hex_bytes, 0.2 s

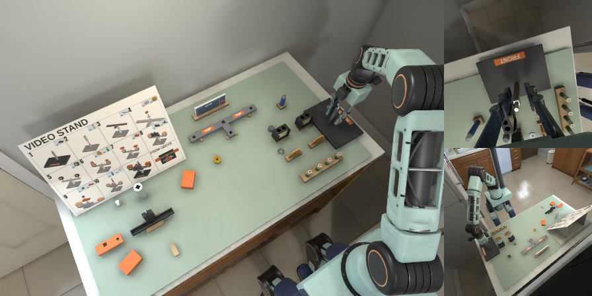R 419 895 617, -3 100 -2, 50 0 -87, 36. Base. Camera 987, 0 88 47, 100 0 0

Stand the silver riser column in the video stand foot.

7FE8007C7800800800BEA800800800
